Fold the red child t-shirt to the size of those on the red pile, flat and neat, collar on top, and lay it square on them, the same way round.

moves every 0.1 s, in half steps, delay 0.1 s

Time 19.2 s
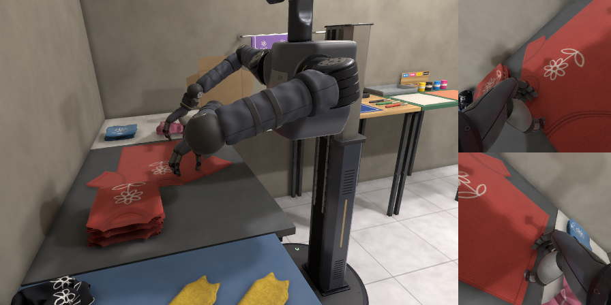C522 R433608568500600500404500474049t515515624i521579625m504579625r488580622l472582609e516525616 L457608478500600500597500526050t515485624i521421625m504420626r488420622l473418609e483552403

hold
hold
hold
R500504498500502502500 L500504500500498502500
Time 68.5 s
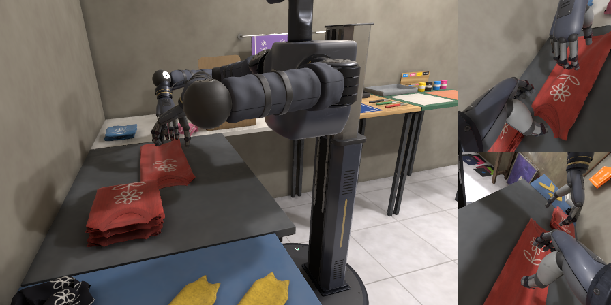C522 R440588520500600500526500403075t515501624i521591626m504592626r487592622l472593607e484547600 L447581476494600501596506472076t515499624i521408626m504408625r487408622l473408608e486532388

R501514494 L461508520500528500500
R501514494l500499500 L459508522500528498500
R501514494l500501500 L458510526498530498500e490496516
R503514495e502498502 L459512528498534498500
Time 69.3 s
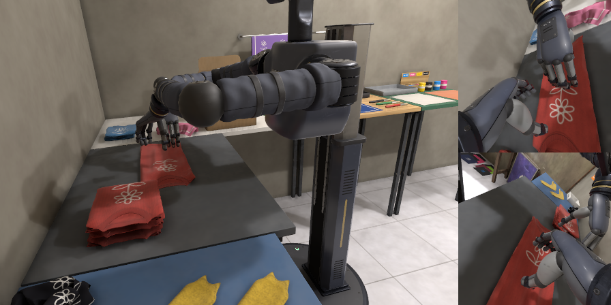C522 R441595518500600500526500403075t515501624i521591626m504592626r487592622l472594608e483549599 L429587488497600501571503430076t515499624i521408626m504408625r487408622l473408608e482534398

R500518498 L462520543500534498500
R500516498 L467520542500532498500
R501514496498500500500 L470522539498532500500
R501514496 L472522537498532500500
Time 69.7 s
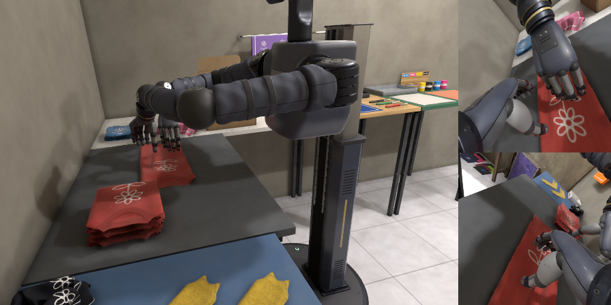C522 R441599517500600500526500403075t515501624i521591626m504592626r487592622l472594608e483550599 L421591498499600501551501414076t515499624i521408626m504408625r487408622l473408608e478540411

R502514498 L477524532498528500500
R502514498 L482524527500526500500
R500512498 L487522522500524500500
R500510498 L490522518500520502500
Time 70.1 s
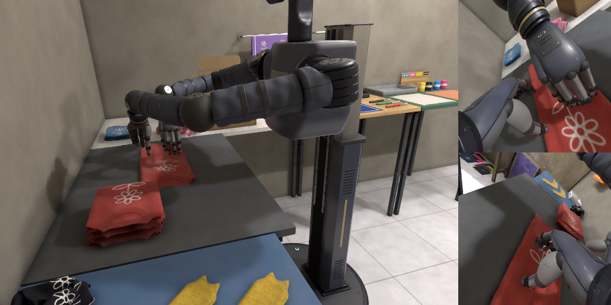C522 R441602517500600499526499403075t515501624i521591626m504592626r487592622l472594608e483551599 L417597504501600501533500405076t515499624i521408626m504408625r487408622l473408608e478545424

R500508498 L491522514500514502500
R500508500 L493522513498508500500
R500506500 L496520511
R502506500 L496518509
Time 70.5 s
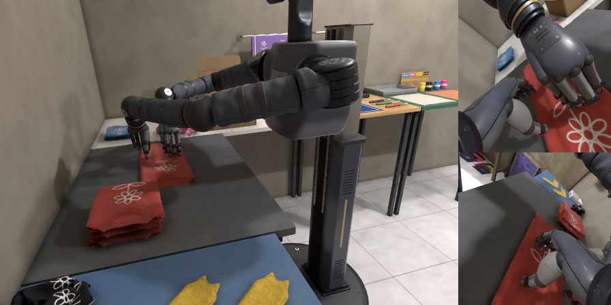C522 R441604517500600499526499403075t515501624i521591626m504592626r487592622l472594608e483552598 L415601507501600500526500403076t515499624i521408626m504408625r487408622l473408608e479548433

R502506498 L497516505
R500504498 L497512505
R500502500 L497510504
R500502500 L499510504
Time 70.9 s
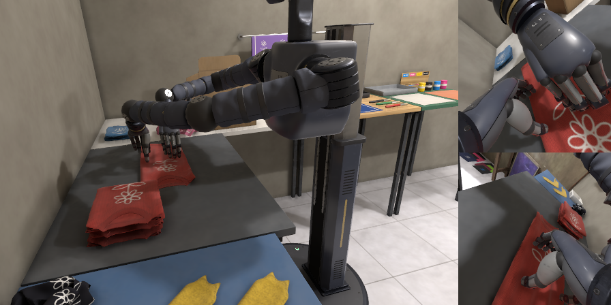C522 R441605517500600499526500404075t515501624i521591626m504592626r487592622l472594608e483552598 L414604509501600500526500403076t515499624i521408626m504408625r487408622l473408608e479549436

R500502500
hold
L500500500
hold
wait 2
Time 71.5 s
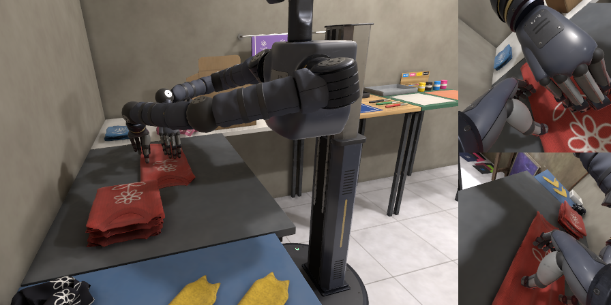C522 R441605517500600499526499403075t515501624i521591626m504592626r487592622l472594608e483552598 L414605509500600500526500403076t515499624i521408626m504408625r487408622l473408608e479549437

R500506500 L502506500502500500500
R500512500500502500500 L502514500
R500516498 L500518498502500502500
R500516500 L500516500
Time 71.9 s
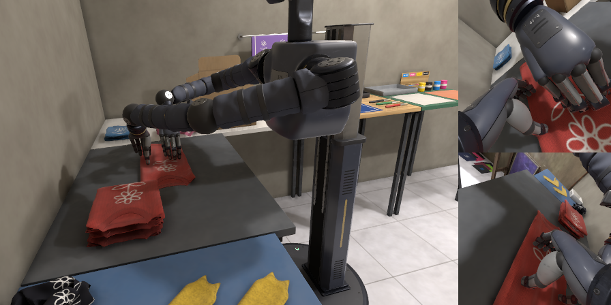C522 R441608517500600499525499403075t515501624i521591626m504592626r487592622l472594608e483553598 L415608509500600501526501403076t515499624i521408626m504408625r487408622l473408608e480551436

R500516500498500500500 L500516500502500500500
R500512500 L500516500
L500512500
L500508500
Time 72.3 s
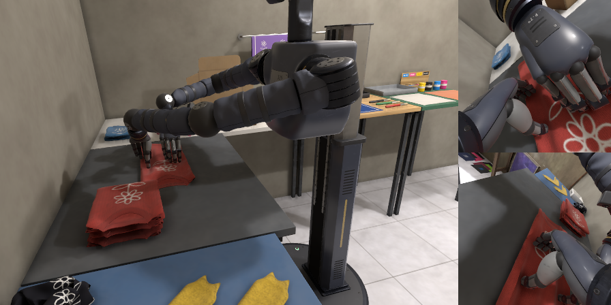C522 R441610517500600499525498403075t515501624i521591626m504592626r487592622l472594608e484554598 L414611509499600502526502403076t514499624i521408626m504408625r487408622l473408608e480553437

R500502500 L500508498t501499500
R500504500
R500504500 Lr500499500
R500504500 L500508500
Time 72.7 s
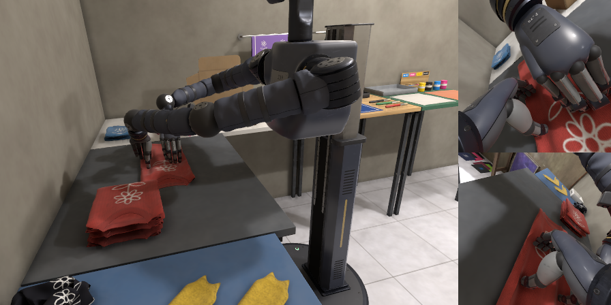C522 R441611517500600499525499403075t515501624i521591626m504592626r487592622l472594608e484554598 L414611509499600502526502403076t514499624i521408626m504408625r487408622l473408608e480553437

Lt501498500
R500504500
hold
R498504500t501501500
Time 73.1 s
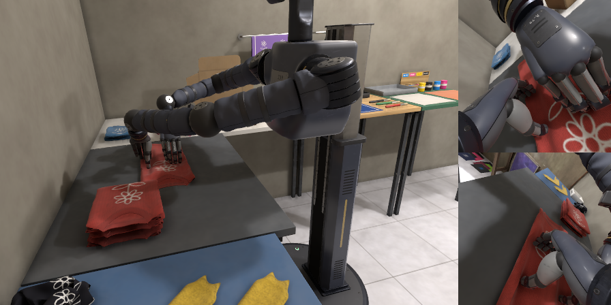C522 R441611517500600498525498403075t515501624i521591626m504592625r487592622l472594608e484554598 L415611509499600502526502403076t514499624i521408626m504408625r487407622l473408608e481553437

R498506500 L500508498t502497501
Ri500501500
hold
Lm501500501
Rm500499500 L500510500
Lt502497501
Rt500502501 Li500500499
hold
R500506502 Lt501495500i500502500m500501500r500506500l500503501
Lt501489500i500505501m500503500
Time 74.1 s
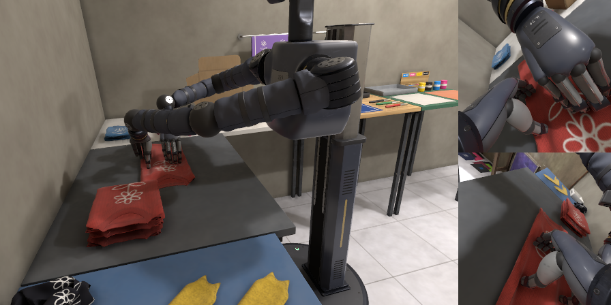C522 R441611517500600498525499403075t515501625i521592626m504592625r487592622l472594608e484554598 L415611509499600502526502403076t514499625i521408625m504408626r487407622l473408608e480553437

Rr500497500l500497501 Lt501484500i500508501m500505499
Rt501508500i500496500m500497500r500495500l500495502 Lt501488500r500503500l499501500
Rt501514500i500493500m500496500 L498508498t501493500m500504500r500504500l499503500
Rt501518500i500491500m500495500r500497500 Li500503500m500504501r500506500l499504499
